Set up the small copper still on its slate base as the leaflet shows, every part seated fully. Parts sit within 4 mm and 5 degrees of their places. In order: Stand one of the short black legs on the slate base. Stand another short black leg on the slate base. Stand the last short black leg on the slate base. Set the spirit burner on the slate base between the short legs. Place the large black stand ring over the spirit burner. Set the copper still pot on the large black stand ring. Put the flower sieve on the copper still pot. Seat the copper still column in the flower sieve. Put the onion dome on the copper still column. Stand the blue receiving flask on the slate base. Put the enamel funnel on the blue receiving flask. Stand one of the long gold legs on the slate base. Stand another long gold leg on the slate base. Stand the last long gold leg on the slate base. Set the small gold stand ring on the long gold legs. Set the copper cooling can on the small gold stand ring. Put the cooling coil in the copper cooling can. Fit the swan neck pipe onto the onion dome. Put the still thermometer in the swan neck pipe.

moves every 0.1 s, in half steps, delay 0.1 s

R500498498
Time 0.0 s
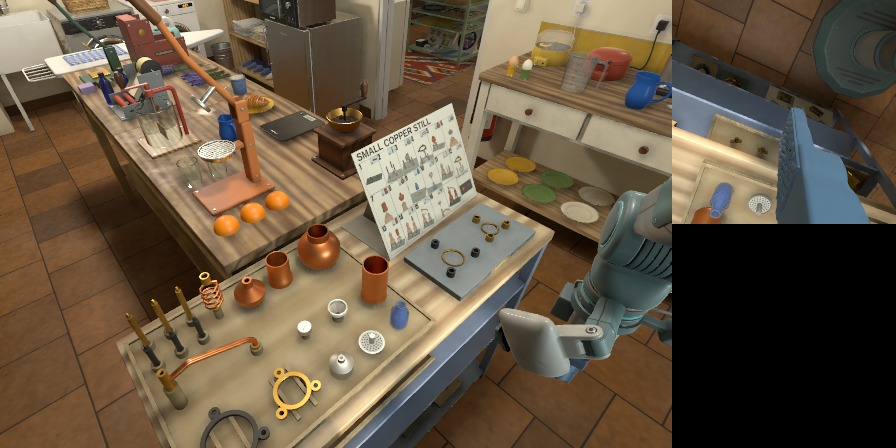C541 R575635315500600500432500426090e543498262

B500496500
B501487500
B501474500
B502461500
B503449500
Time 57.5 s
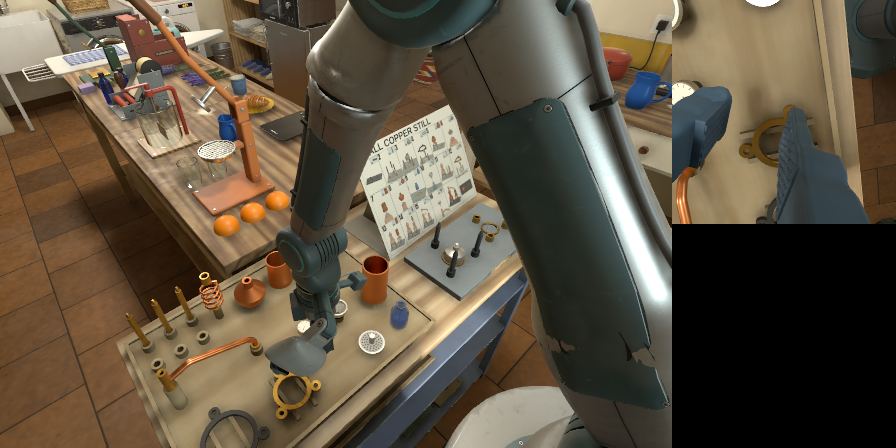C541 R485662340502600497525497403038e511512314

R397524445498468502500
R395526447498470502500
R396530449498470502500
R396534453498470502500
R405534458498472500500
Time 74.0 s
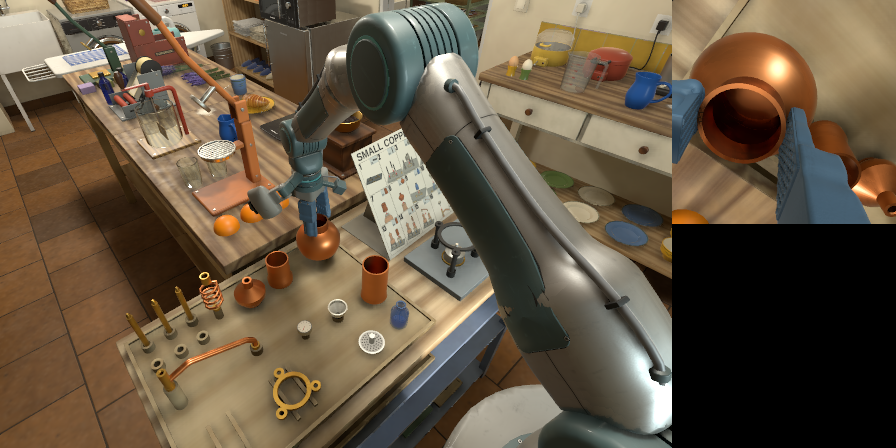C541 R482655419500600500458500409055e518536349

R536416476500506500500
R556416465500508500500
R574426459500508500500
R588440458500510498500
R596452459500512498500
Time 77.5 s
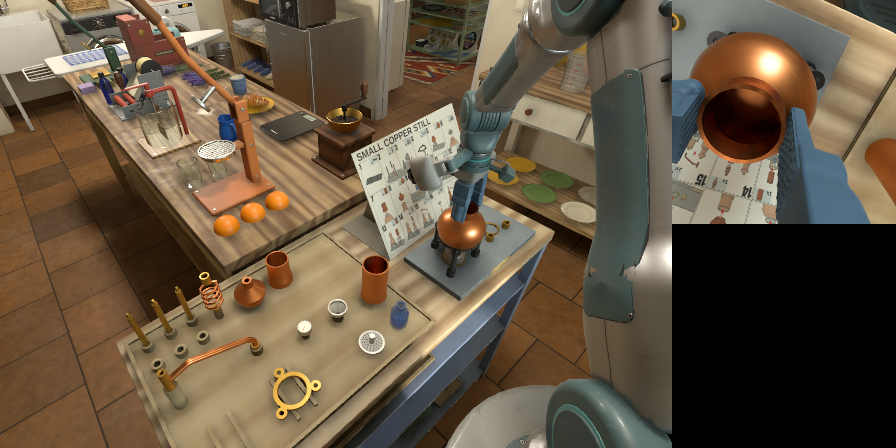C541 R566647415501600499429500430055e562519345

hold
R502500498
hold
hold
R500496496
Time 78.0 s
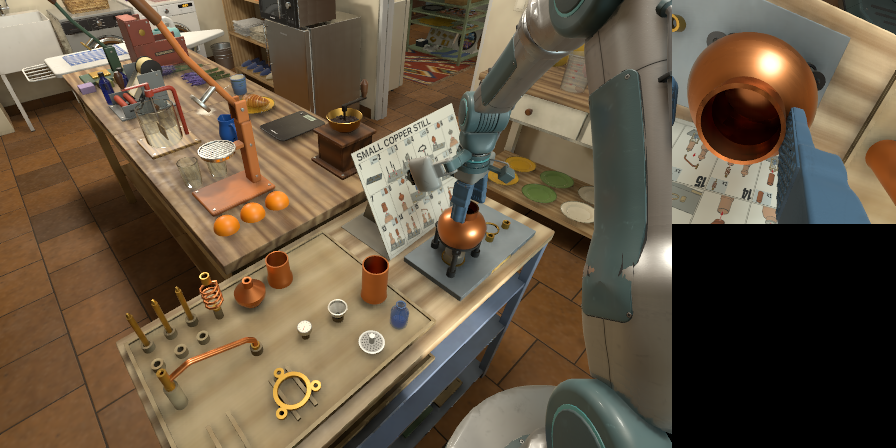C541 R567648415501600499429500430070e562519345

R497492494
R497482494
R497466494
R493452489
R481444478
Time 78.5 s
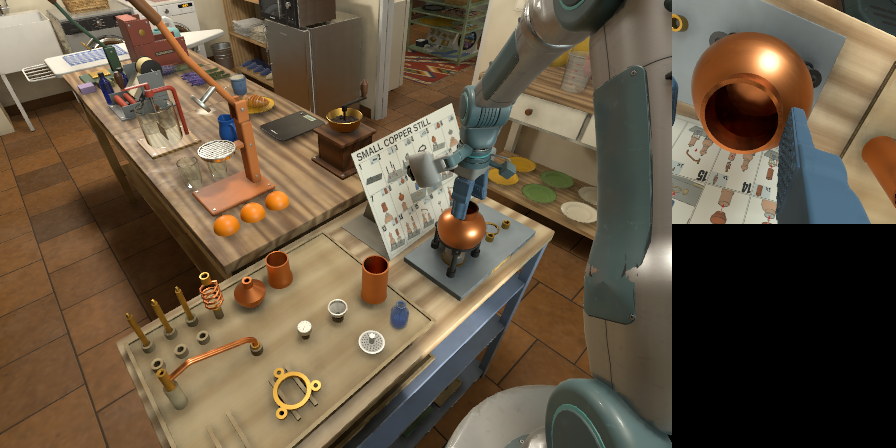C541 R566642414501600500429501430070e562516342

R463452458500500500460
R443474438500500502460
R429498426500500502460
R427514422498500502471
R429522422
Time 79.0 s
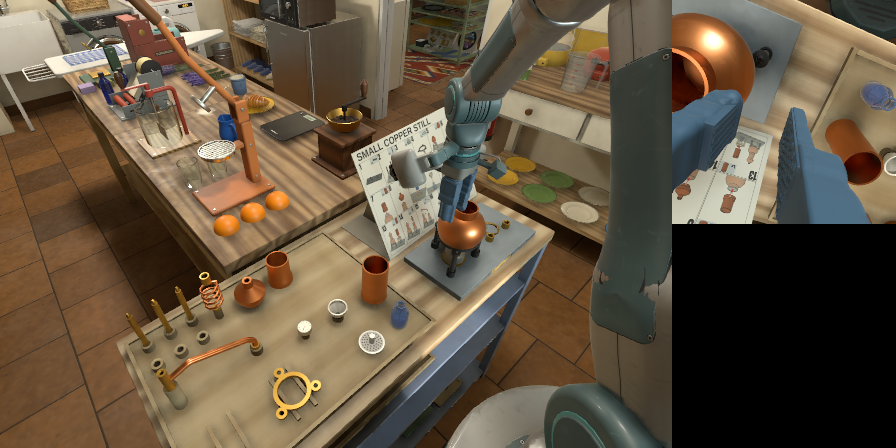C541 R550638398501600500429500430025e555507331

R429530422
R429534424
R431540425
R433544427
R433548427
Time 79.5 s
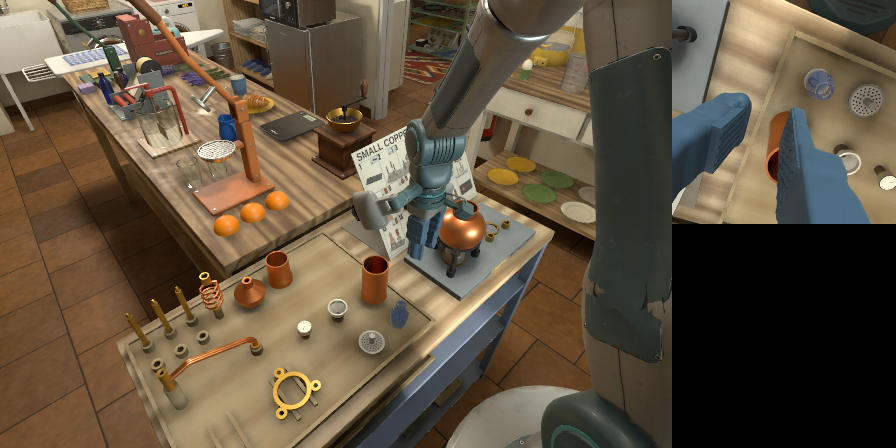C541 R534648381501600500429500430025e546506327

R436550429
R436554431
R440560434
R445564438
R454564449
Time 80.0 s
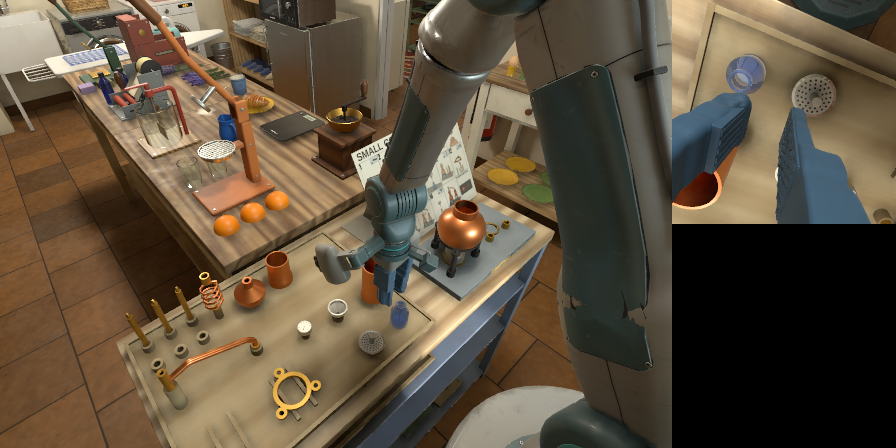C541 R518663365501600499429500430025e533511330

R465562460498500504500
R477552474
R488538485
R495522493
hold
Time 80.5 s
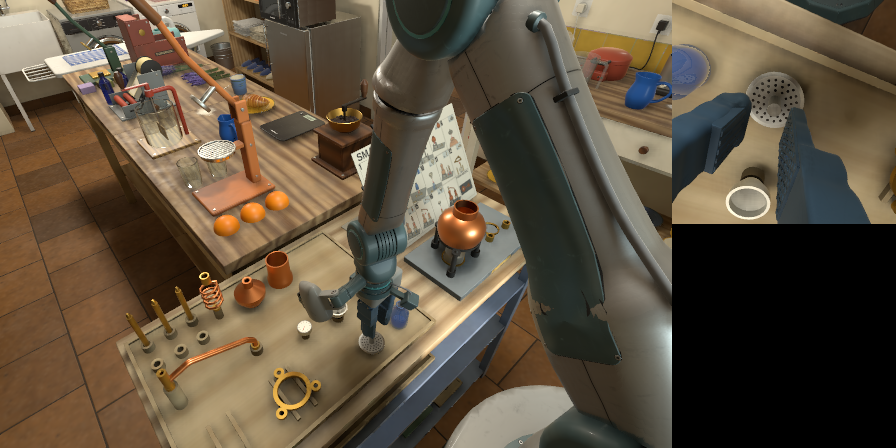C541 R512676358499600498429498430025e525519336

hold
hold
R502510500
R502526500
R500538500
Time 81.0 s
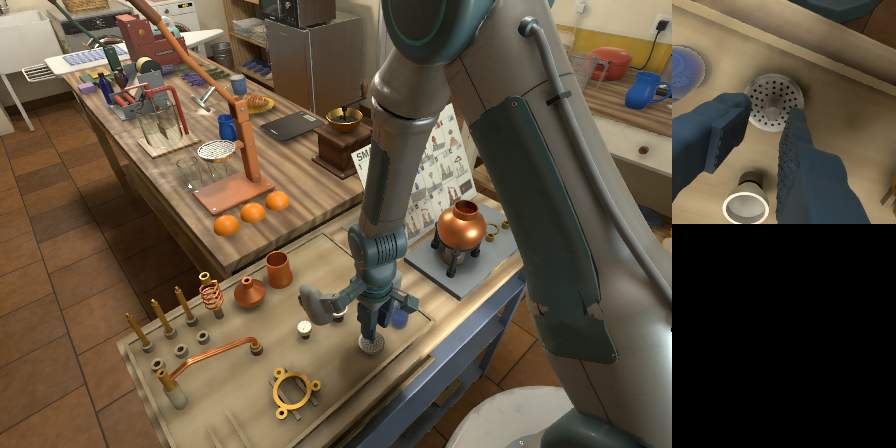C541 R512679359499600498429498430025e524521338

R500538498
R502530496
R502522496
R502510500502500500500
R504502502
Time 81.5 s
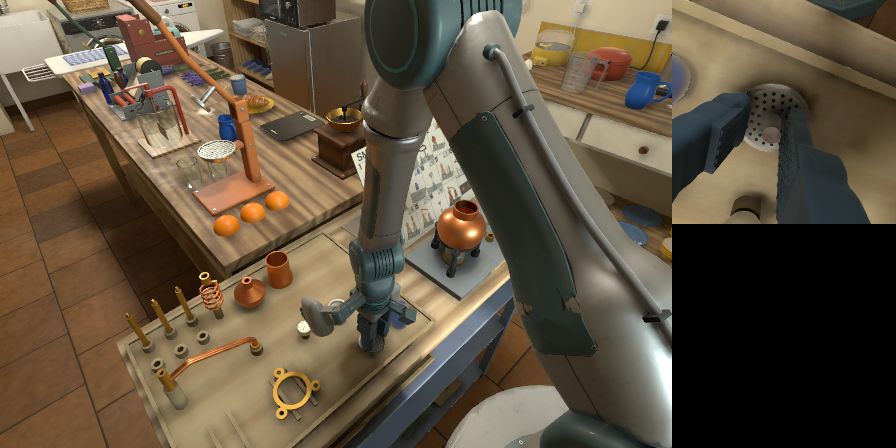C541 R512685359499600499429498430025e521528343

hold
hold
hold
R500498498500500500475
hold
hold
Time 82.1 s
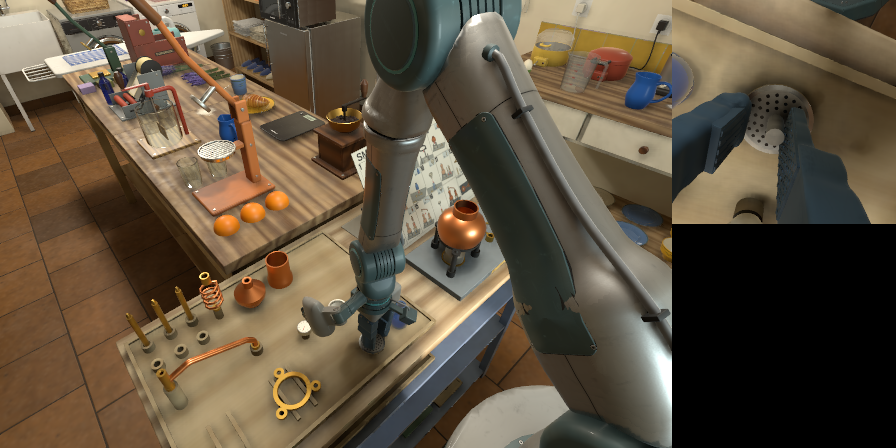C541 R512685359499600499429499430019e522528343

hold
hold
hold
R502494498
R502484498
R500474498
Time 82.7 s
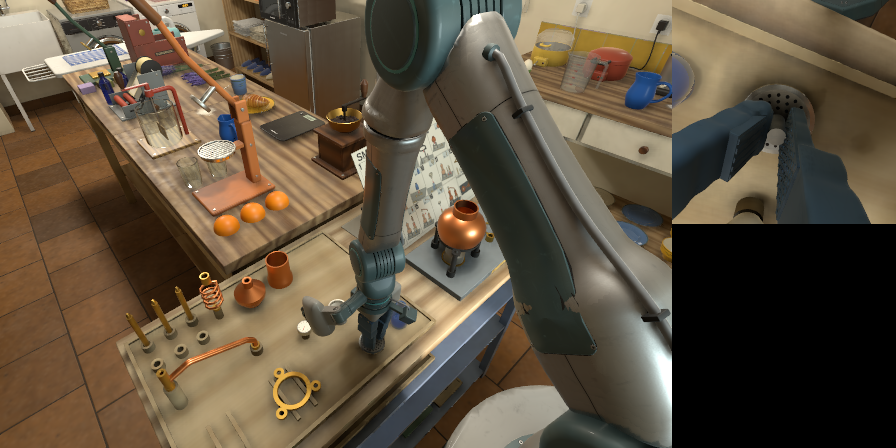C541 R513684359499600499429499430010e522527343

R500464496
R500462496
R502466496
R500478498
hold
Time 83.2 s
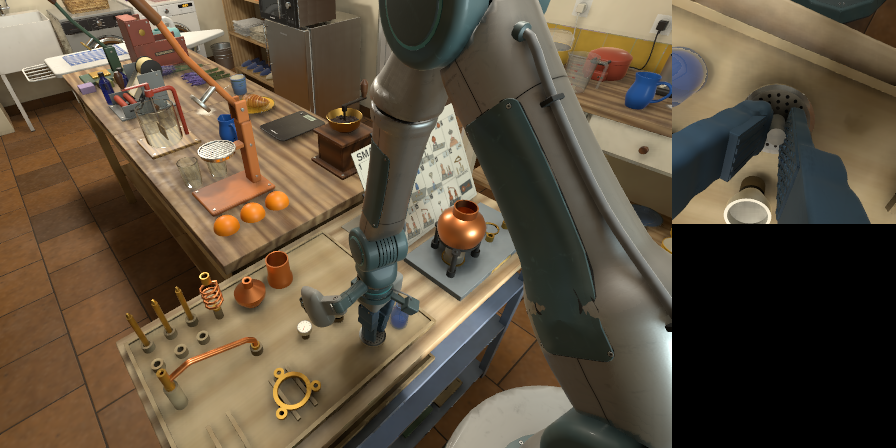C541 R513677359499600499429499430010e525520338

hold
R502498498
hold
hold
R504480502
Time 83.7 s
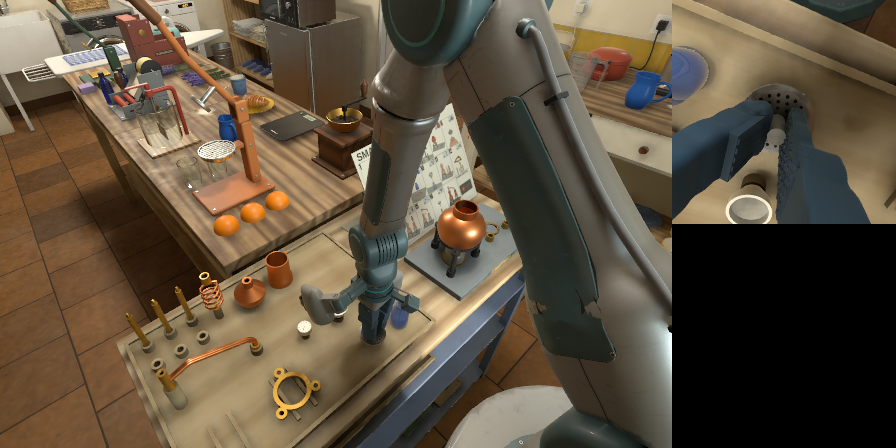C541 R513677359499600499429499430010e525520338

R509460507
R520438520
R536428532
R548426547
R555428556
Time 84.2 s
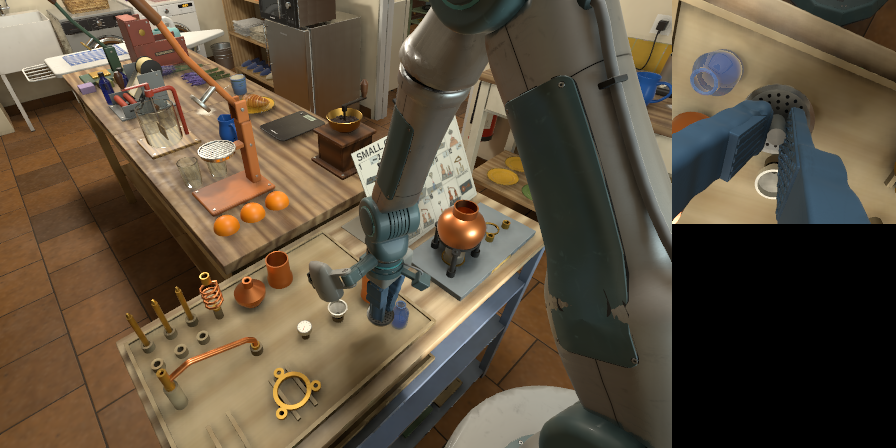C541 R519662366499600499429498430010e535511331

R559434560
R562436563
R564442563
R566444565
R566448567
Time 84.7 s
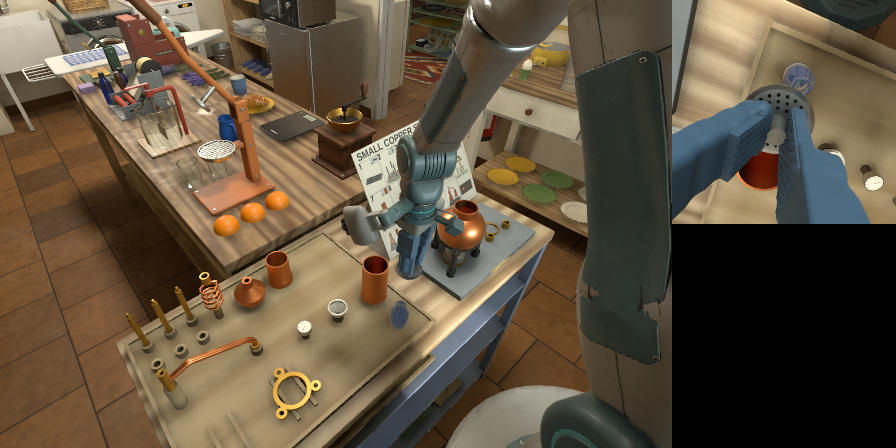C541 R537646384499600499429498430010e548506328

R568450567
R568454569
R568456569
R570462571
R570466571
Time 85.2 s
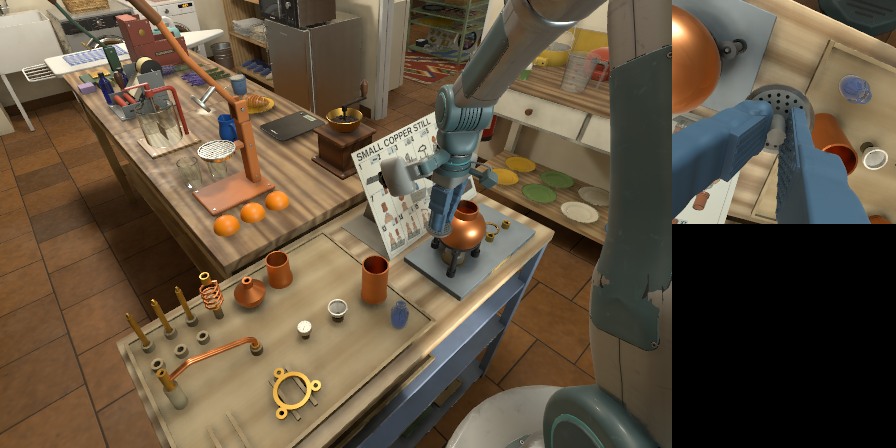C541 R553636401499600498429498430010e557507331

R571474573502500498500
R568484569
R559500560
R547516545502500498500
R529524525
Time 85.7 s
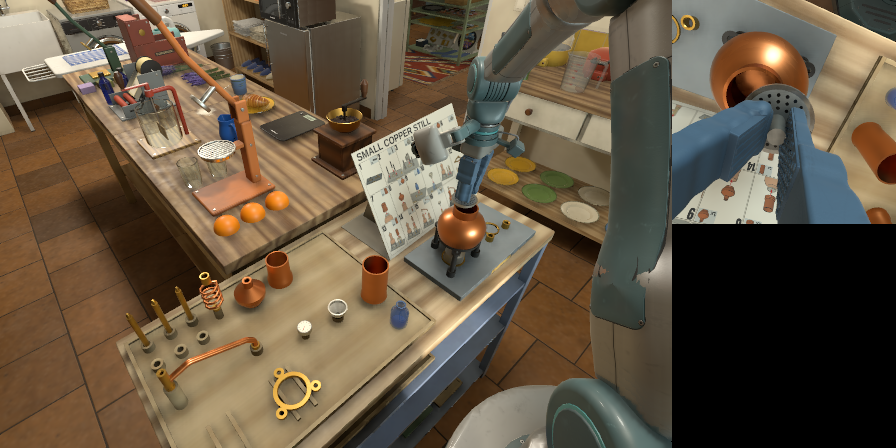C541 R569634418499600498429498430010e564515341

R513524509
R502512500
R500502498
R500496498
hold
hold
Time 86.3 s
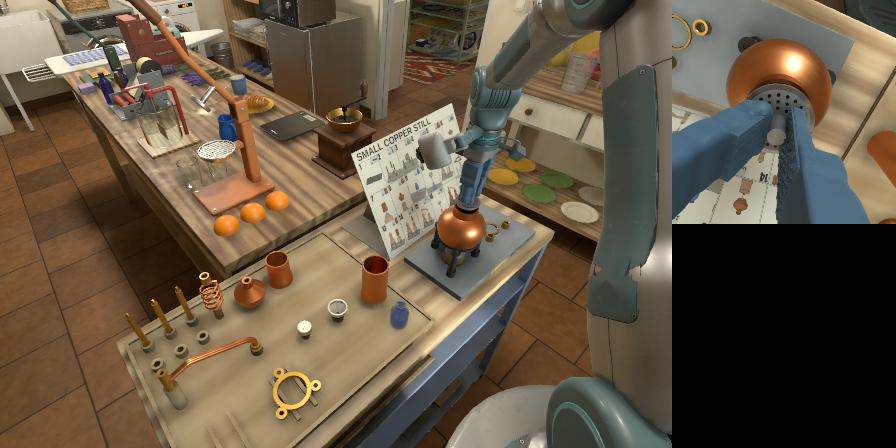C541 R570638419500600499429499430010e564517343

R500502496
R500506496
R500510496
R500512498
R500512498
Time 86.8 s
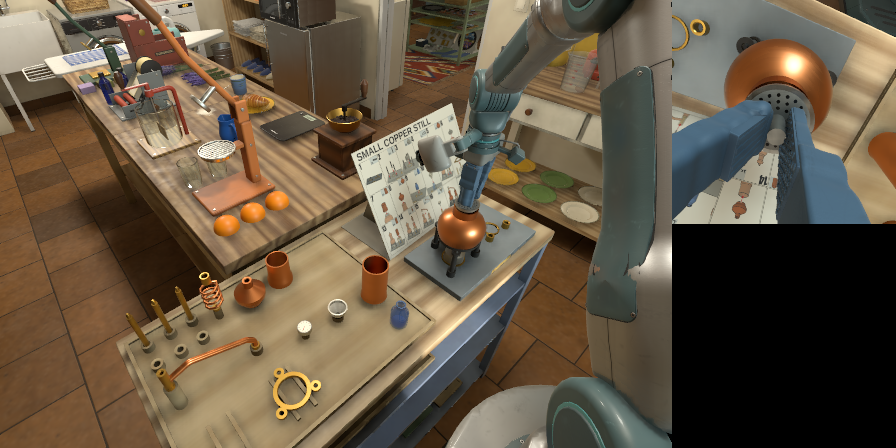C541 R570640419500600499429499430010e564518344

R500510496
R500504496
hold
hold
R502500496500500500515
hold
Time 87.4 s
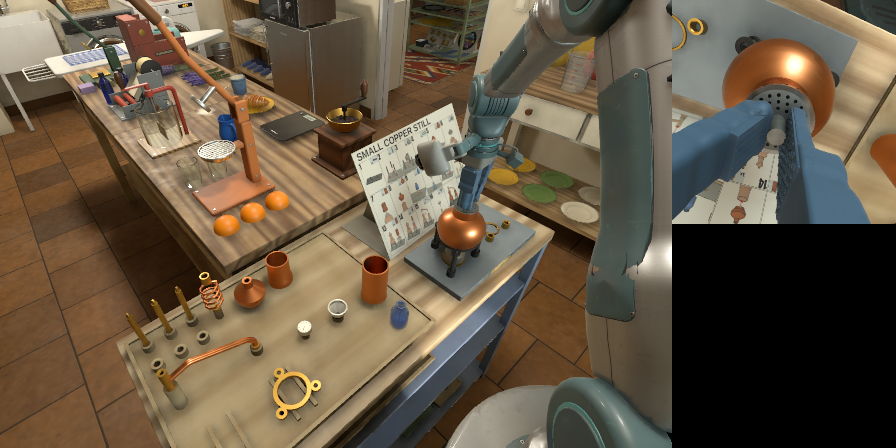C541 R570642419500600499429499430010e564519345

hold
hold
R500496496
R497494494
R497482494
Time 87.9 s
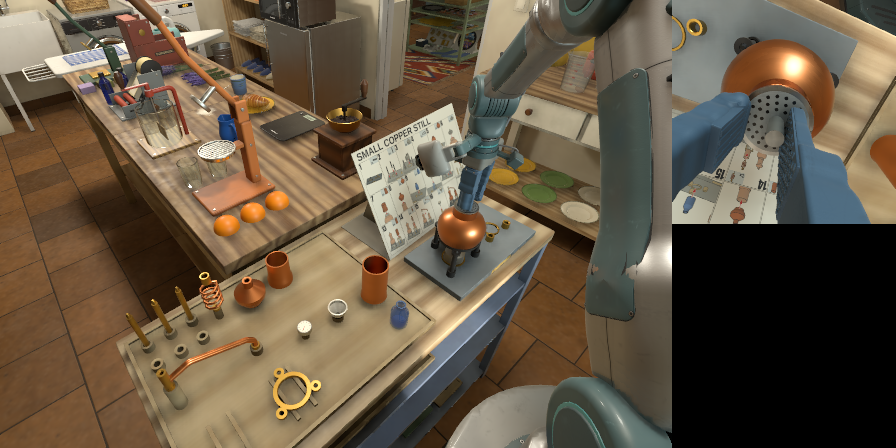C541 R570642419500600499429499430025e564518344

R498464496
R494448497
R485438496
R461446490
R428462486
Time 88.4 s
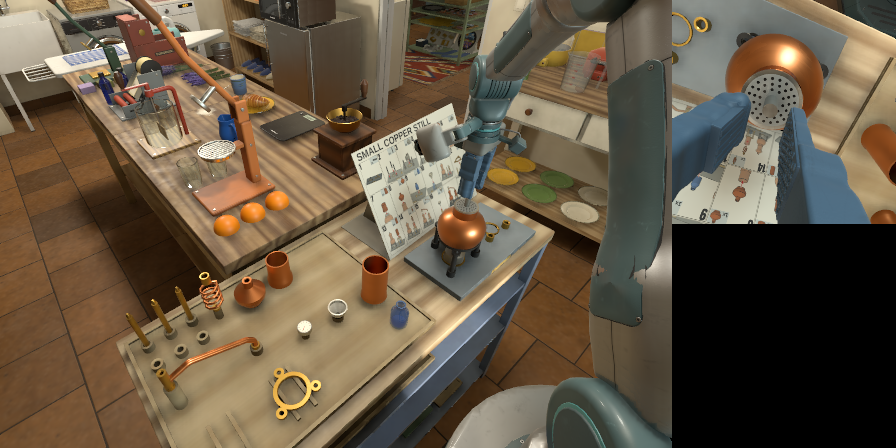C541 R567630418500600499429500430025e562513339

R403484483500500500540
R393498482500500500540
R391510482500500500540
R391516482500500502534
R393518480
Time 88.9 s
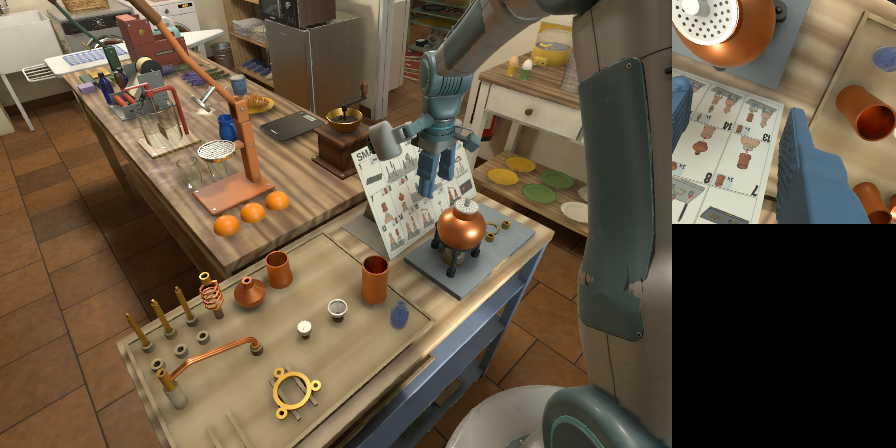C541 R540631415501600499429500430065e550512337

R393520480
R393524482
R393526482
R395530482
R395530482
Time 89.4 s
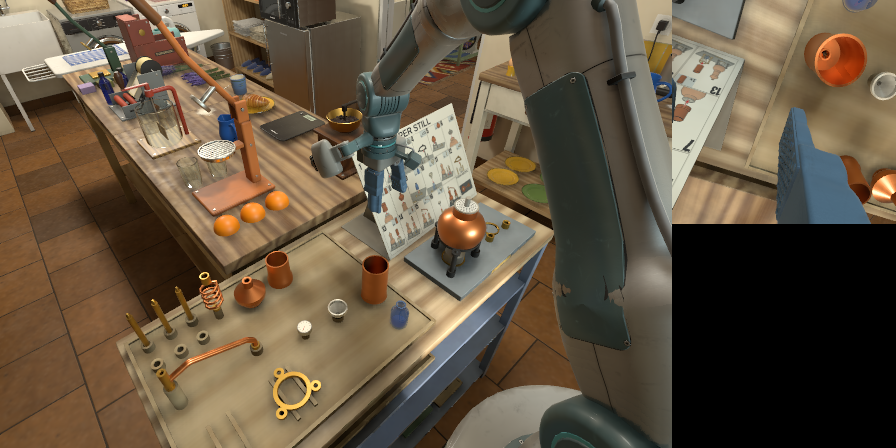C541 R513638411501600499429500430071e537516338

R397532481
R395532484
R397534481
R397536481
R399538481
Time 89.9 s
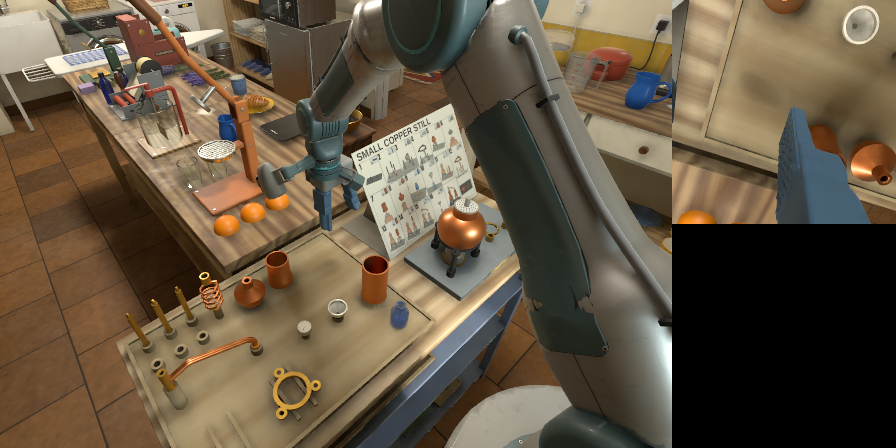C541 R486647407501600499429500430071e522524341

R399542483502498500500
R401544483
R403546483
R416546485
R430544488
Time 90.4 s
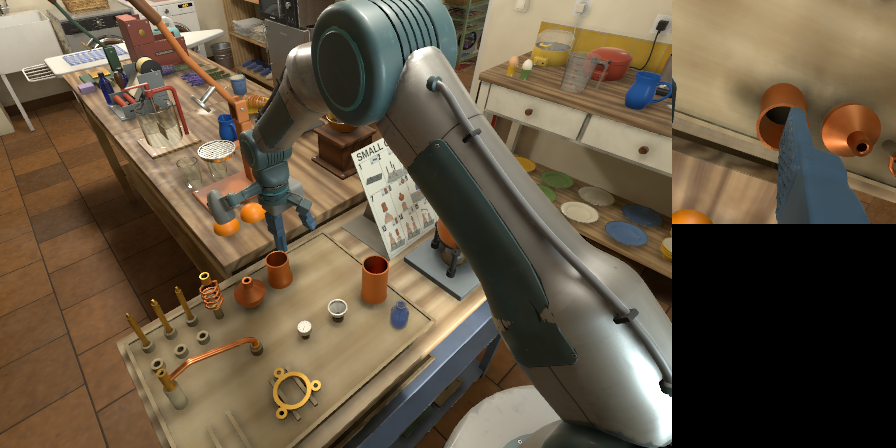C541 R461659404502600500429501429071e507538342

R451538491
R471530493
R487518495
R498508496
hold
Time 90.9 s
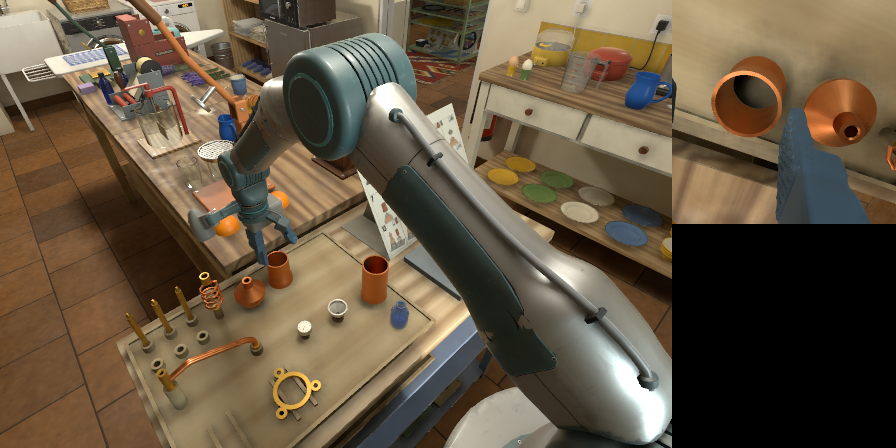C541 R454666402501600500429501429071e502544343

hold
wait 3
R502496500
hold
hold
hold
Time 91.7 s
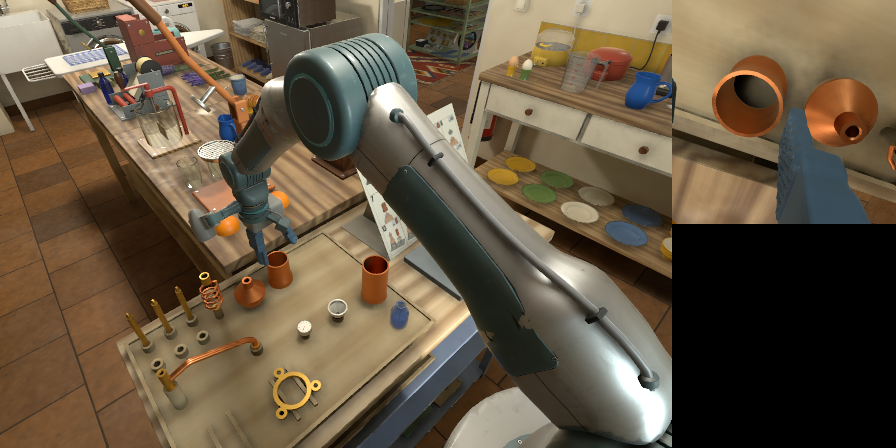C541 R454666403501600500429501429071e502544343

R502512496
R502526496
R502540496
R502540498
R502536498
R502522498
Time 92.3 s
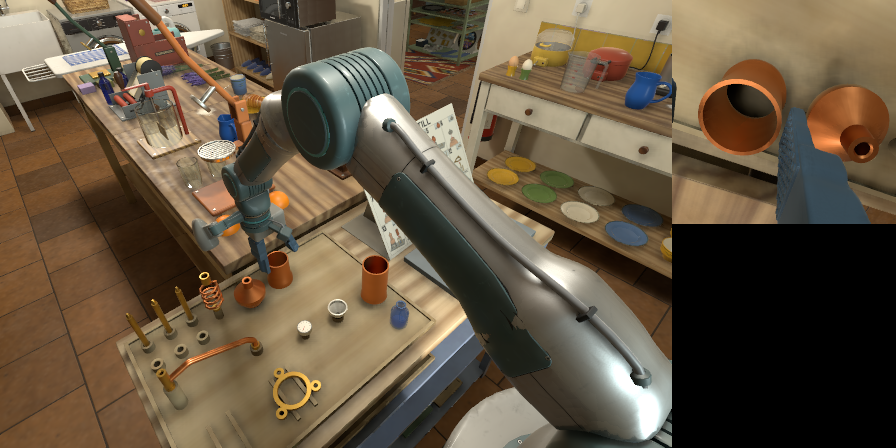C541 R454675402501600500429501429071e500550345

R504510500
R504502502
hold
hold
R502496498500502500460
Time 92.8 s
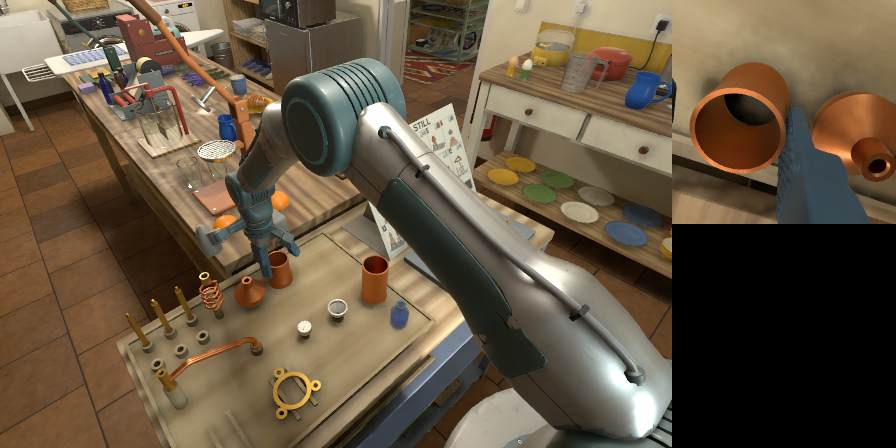C541 R454677403501600500429501429071e500551345

R502496498500502500460
R502496498500500500460
R502498498500500500460
R500496498500500500490
R500488498500500500490
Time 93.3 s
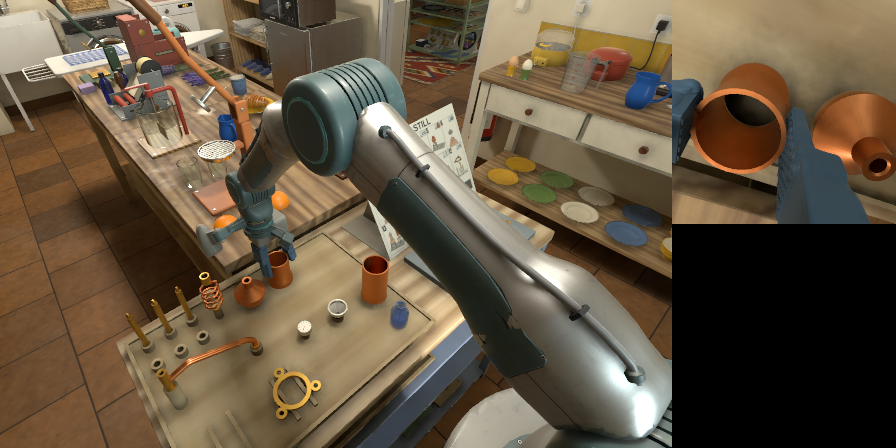C541 R455677403501600500429500430056e500551346

R500478498500500500490
R502466498
R502460498
R502462498
R500470498
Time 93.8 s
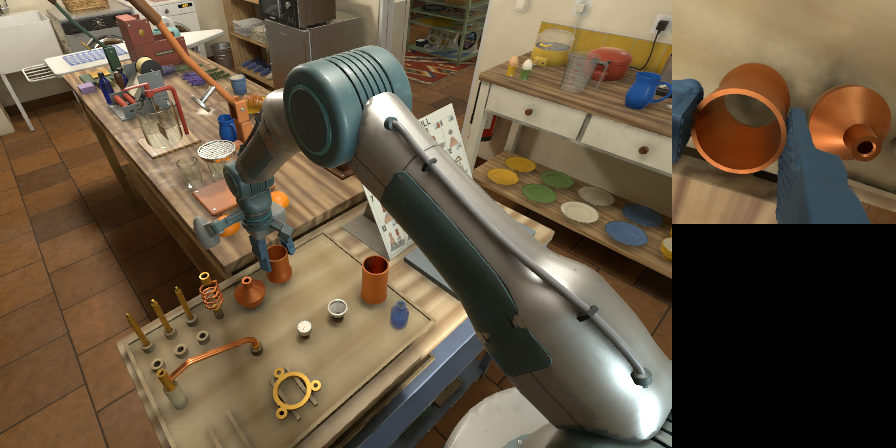C541 R455670403500600500429500430056e501547344

hold
hold
R502496498
hold
hold
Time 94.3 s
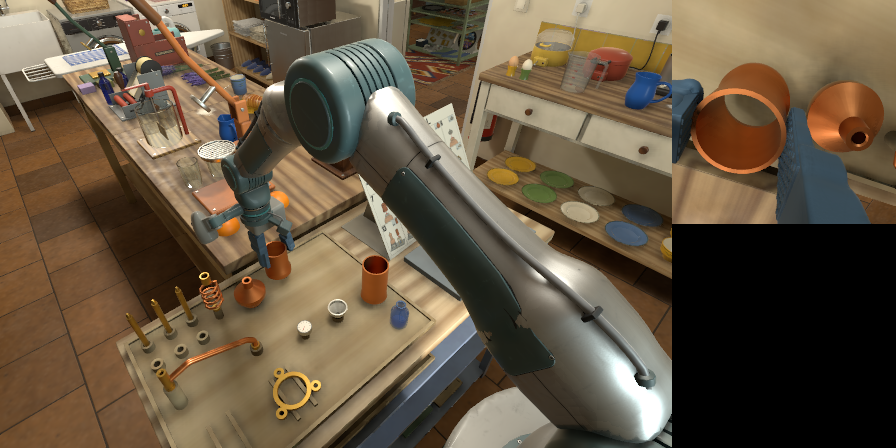C541 R455668403501600500429500430056e502546344

hold
R516484498
R532468500
R559448503
R577438505
R591434508
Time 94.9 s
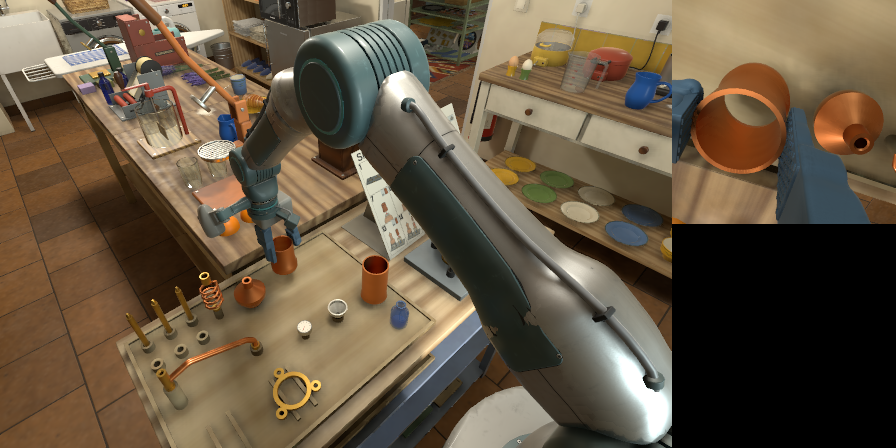C541 R463662404500600500429500430056e509536342

R596434509
R598436509
R598436509
R598438509
R600438509
